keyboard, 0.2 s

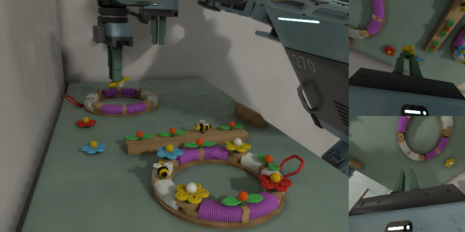R -48 102 998, -1 100 0, -93 -1 37, 12. L -137 157 730, -2 100 0, 48 0 -88, 15. Base. Camera 305, 1 33 94, 100 -2 0

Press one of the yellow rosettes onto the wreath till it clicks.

R> a1 r1 s9 k3 e1 z17 L> d2 r3 s4 i3 q2 j1 x5
